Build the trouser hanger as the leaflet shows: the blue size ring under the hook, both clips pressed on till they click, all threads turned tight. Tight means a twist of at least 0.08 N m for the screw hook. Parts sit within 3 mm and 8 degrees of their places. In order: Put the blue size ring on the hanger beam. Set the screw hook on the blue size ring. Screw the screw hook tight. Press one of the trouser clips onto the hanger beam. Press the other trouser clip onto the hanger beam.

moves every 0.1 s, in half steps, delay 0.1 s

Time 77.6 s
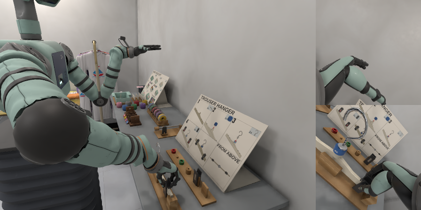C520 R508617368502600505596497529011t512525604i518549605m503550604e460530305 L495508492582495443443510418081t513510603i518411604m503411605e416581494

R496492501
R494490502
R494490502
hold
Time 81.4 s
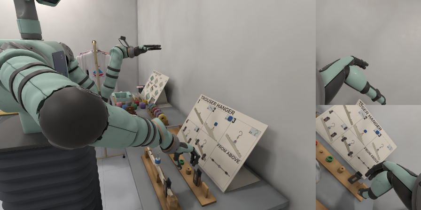C520 R527604377514599505594485531036t513515604i518564605m503564605e465527310 L495507491582495443443510418081t513510603i518411604m503411605e415580494

R563520538491500526500
R538518524494500516500
R511516509
R496510501
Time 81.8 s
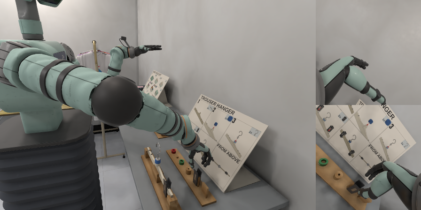C520 R538609384499600499595501532036t513515604i518564605m503564605e477526326 L495508492582495443443510418081t513510603i518411604m503411605e416581494

hold
hold
hold
hold
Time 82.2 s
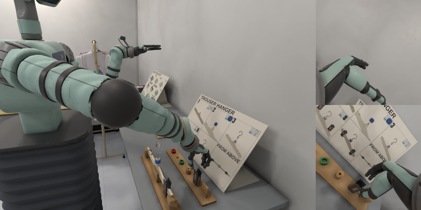C520 R537610384499600500595501532036t513515604i518564605m503564605e477527326 L495508491582495443443510418081t513510603i518411604m503411605e416581494

hold
hold
R498496501
hold
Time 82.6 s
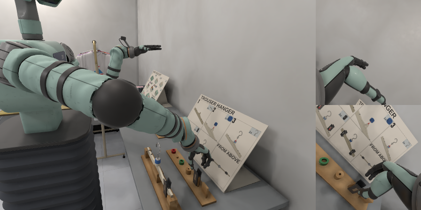C520 R538610384499600499595501532036t513515604i518564605m503564605e477527326 L495508492582495443443510418081t513510603i518411604m503411605e416581494

hold
hold
R498508501t500502500i500498500m501498500
R498520499t500504500m501499500
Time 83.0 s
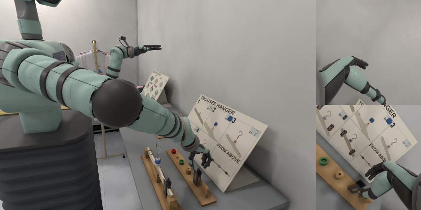C520 R538611384499600499595501532036t513515604i518564605m503564605e477527326 L495508492582495443443510418081t513510603i518411604m503411605e416581494

R498526499501500498500t501510498i499494499m500497499
R499528498t500502500i500499500m500500501
R498524499t500508499i500495499m500497500
R498514501t499496501i500501501m500500501
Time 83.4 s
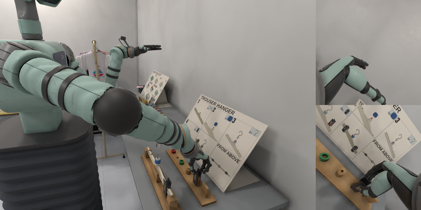C520 R538617383500600500595500532027t513521604i518560605m503562605e477532327 L495508492582495443443510418081t513510603i518411604m503411605e416581494

R498504501
R498498501
Ri500501500
hold
hold
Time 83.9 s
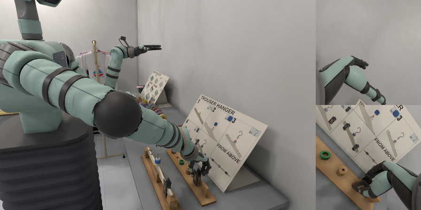C520 R538619383500600500595500532030t512518604i518561605m503561606e477533328 L495508492582495443443510418081t513510603i518411604m503411605e416581494

hold
hold
R498496499
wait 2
R496496501
hold
Rt501505500i500495500m500494500
hold
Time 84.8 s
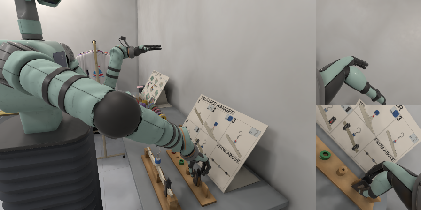C520 R538619383500600500595500532030t512518604i518561605m503561606e477533328 L495508492582495443443510418081t513510603i518411604m503411605e416581494

Ri500494500m500494500
Rt500504500i500494500m500494500
Rt500504500i500494500m500494500
Ri500494500m500494500
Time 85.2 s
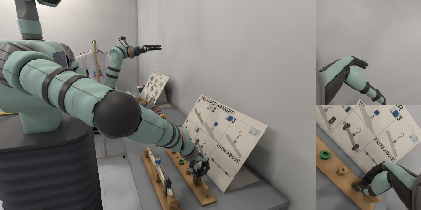C520 R538619383500600500595500532017t513524604i518553606m503553606e477533328 L495508492582495443443510418081t513510603i518411604m503411605e416581494

Rt500499500m500499499
Rt500505498i500496498m500498498
Rt501511497i500493497m500496498
Rt501516495i499491496m500495498
Rt501514496m500495498
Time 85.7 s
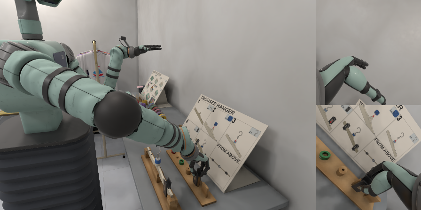C520 R538619383500600500595500532013t513525604i518551605m503551605e477533328 L495508492582495443443510418081t513510603i518411604m503411605e416581494

Rt501514496i499491497m500494498
hold
Ri500490497
hold
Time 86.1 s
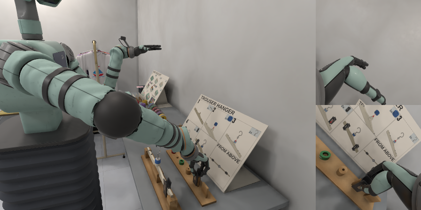C520 R538619383500600500595500532012t513526604i517551605m503551605e477533328 L495508492582495443443510418081t513510603i518411604m503411605e416581494

R498488501
R498474501
R496458501
R496446501e504460493
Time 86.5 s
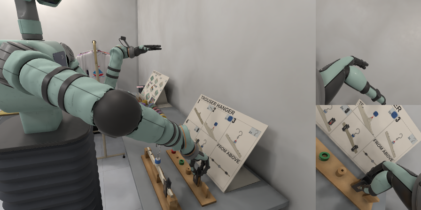C520 R538616383500600500595500531012t513526604i518550605m503551605e477532327 L495508492582495443443510418081t513510603i518411604m503411605e416581494

R492442509
R479446523502500499500
R462454542501500498500
R447462561500502494500
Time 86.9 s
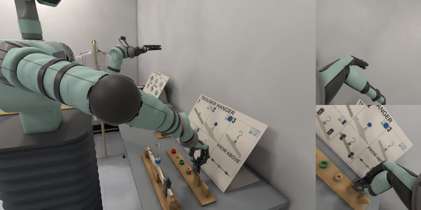C520 R536605385501600501595499532012t513526604i518550605m503551605e477524325 L495508492582495443443510418081t513510603i518411604m503411605e415581494

R437472572
R432484576501500498500
R428492577e517512537
R428494575
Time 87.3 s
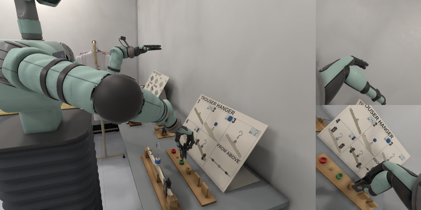C520 R524599400504600501595495531012t513526604i518550605m503551605e478526328 L495508492582495443443510418081t513510603i518411604m503411605e415581494

R428498567
R426500555
R425504534
R424508511
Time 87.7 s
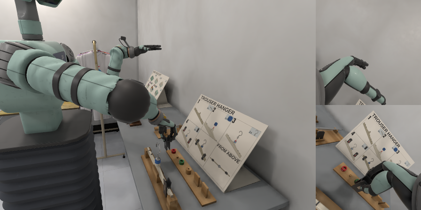C520 R508599415505600501595495531012t513526604i518550605m503551605e481530337 L495508492582495443443510418081t513510603i518411604m503411605e416581494

R429510498
R439514490e493520498
R458514491e496514499
R480514495
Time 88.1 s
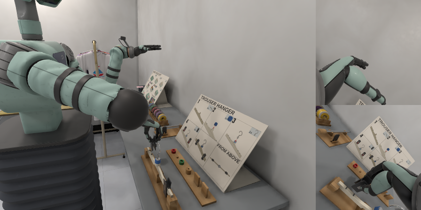C520 R493602416505600502595495531012t513526604i518550605m503551605e480535338 L495508492582495443443510418081t513510603i518411604m503411605e416581494

R494512500
hold
hold
hold
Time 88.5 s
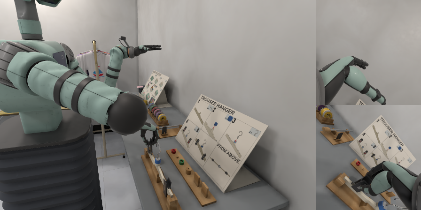C520 R491605415504600501595496531012t513526604i518550605m503551605e480537338 L495508492582495443443510418081t513510603i518411604m503411605e416581494

hold
R502498501501498502500t502519493i499487495m501493497
R505500503499496504500t502520493
R503502503499498504500t502521492i499485494m501492497
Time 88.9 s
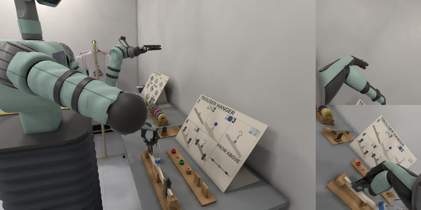C520 R491605415503600501595497532012t513526604i518550605m503550605e480537338 L495508492582495443443510418081t513510603i518411604m503411605e416581494

R501506502
R498508501
R498510499
R498514499
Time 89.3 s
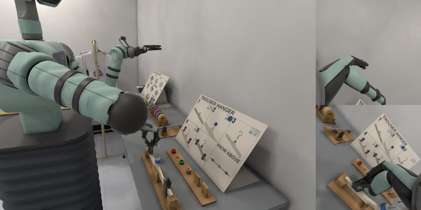C520 R492607416502600501595498532011t513526604i517550605m504550606e480537338 L495508492582495443443510418081t513510603i518411604m503411605e416581494

R498518499
R498520499
R498522499
R498522501
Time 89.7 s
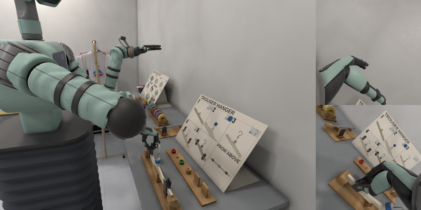C520 R492612415501600501595498532011t513526604i517550605m504550606e479540338 L495508492582495443443510418081t513510603i518411604m503411605e416581494

R498520501
R498518499e500506506
R498516499
R498514501
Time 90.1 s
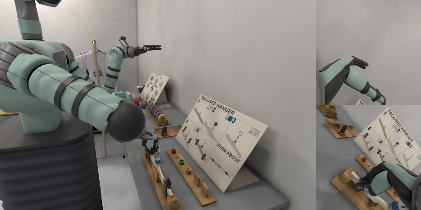C520 R492616416502600501595498532011t513526604i517550605m504550606e478543339 L495508492582495443443510418081t513510603i518411604m503411605e416581494

R498516499
R498518499
R498520499
R498518499
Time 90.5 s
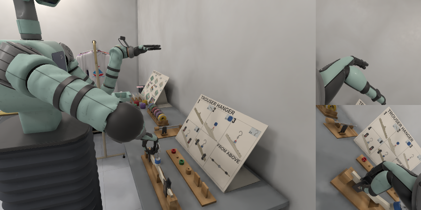C520 R492617416502600501595497532011t512526604i517549605m504550605e478544340 L494507492582495443443510418081t513510603i518411604m503411605e416581494

hold
R498510499
R498502499
R498496499
R498494499
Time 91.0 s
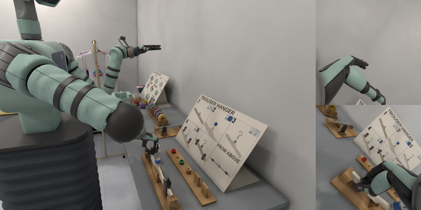C520 R492617416502600501595498532011t512526604i517549605m504550605e478543340 L495508492582495443443510418081t513510603i518411604m503411605e416581494

R496492499
R496492499
R498492499
hold
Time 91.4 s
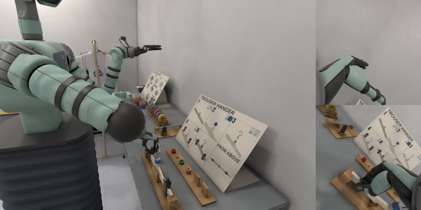C520 R492616416501600501595498532011t513526604i517550605m504550606e478543339 L495508492582495443443510418081t513510603i518411604m503411605e416581494

hold
hold
R496500501
R496502501
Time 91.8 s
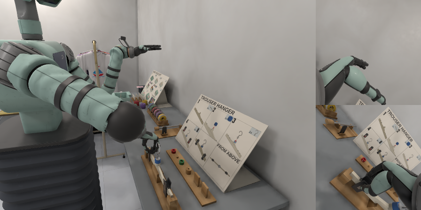C520 R492616416502600501595498532011t513526604i517550605m504550606e478543339 L495508492582495443443510418081t513510603i518411604m503411605e416581494

Rm500491496
R498500499
hold
hold
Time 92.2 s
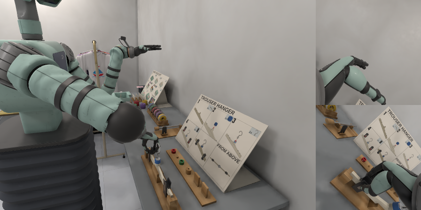C520 R492616416502600501595498532011t513526604i517550605m504550606e478543339 L495508492582495443443510418081t513510603i518411604m503411605e416581494

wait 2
Rt501511497i500493498m500496498
Rt499500500i500499500m500499500
Rt500499500i500501500m500501500
Rt500499500i500501500m500501500
Rt500498500i500502500m500502500
Rt500497500i500502500m500503500
Rt500492500i500510499m500510499
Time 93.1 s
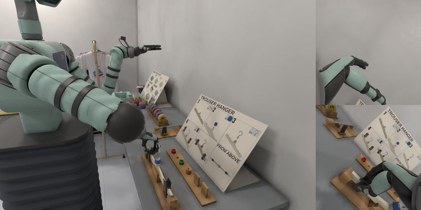C520 R492617415502600501595498532017t512523604i517553606m503553606e478543339 L495508492582495443443510418081t513510603i518411604m503411605e416581494

Rt500487500i500514499m500514499
Rt500485500i500517500m500517500
Rt500490500
Rm500506500
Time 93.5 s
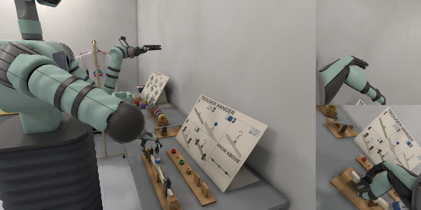C520 R492617415501600501595498532046t512510604i517568605m503569606e478543339 L495508492582495443443510418081t513510603i518411604m503411605e416581494

hold
hold
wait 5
R498488501
R498472501
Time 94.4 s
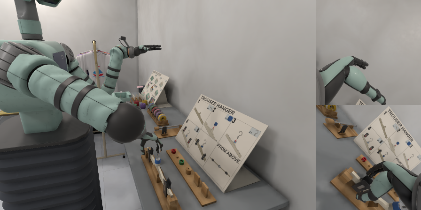C520 R492616415501600501595498532052t512507604i517572606m503572605e478543339 L495508492582495443443510418081t513510603i518411604m503411605e416581494

R498456499499500498500e509472493
R497442497501500496500e508466491
R496432495505500488500e504470484
R497426490507500479500e500476479
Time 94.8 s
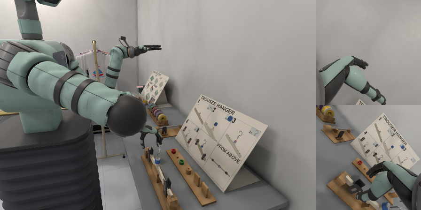C520 R492606415504600502595495532053t512507604i517572606m503572605e479538338 L495508492582495443443510418081t513510603i518411604m503411605e415580494

R496426487507502473500e497484476
R496426487508502471500e495486476
R497432488509500473500e494488481
R497444490506500477500e496492485
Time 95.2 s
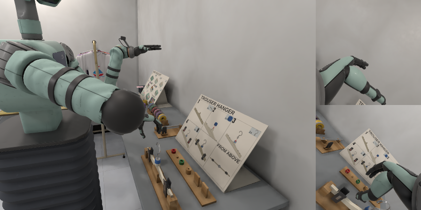C520 R492590413524597508592475531053t512507604i517572606m503572605e479534333 L495508492582495443443510418081t513510603i518411604m503411605e415580494

R498464494504500486500e497496490
R499484498e499498496
hold
hold
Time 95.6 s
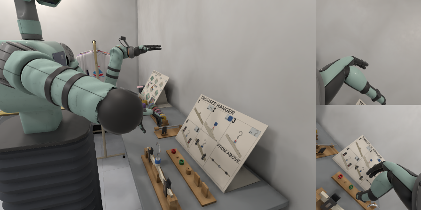C520 R493584412532594511589466530053t512507604i517572606m503572605e478532330 L495508492582495443443510418081t513510603i518411604m503411605e416581494

hold
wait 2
R496498499
hold
hold
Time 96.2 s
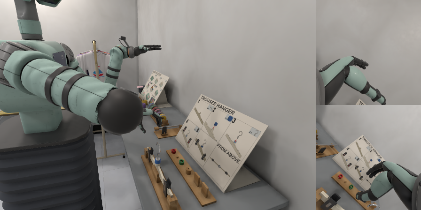C520 R492584412532594511589466530053t512507604i517572606m503572605e478533330 L495508492582495443443510418081t513510603i518411604m503411605e416581494

hold
hold
hold
hold
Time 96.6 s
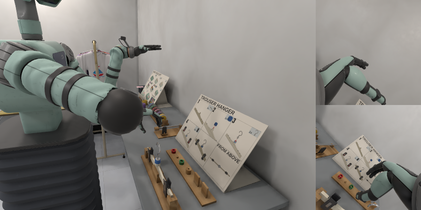C520 R492584412532594511589466530053t512507604i517572606m503572605e478533330 L495508492582495443443510418081t513510603i518411604m503411605e416581494

hold
hold
hold
hold
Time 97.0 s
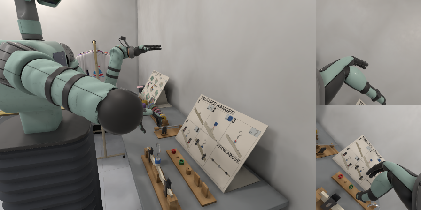C520 R492584412532594511589466530053t512507604i517572606m503572605e478533330 L495508492582495443443510418081t513510603i518411604m503411605e416581494

done
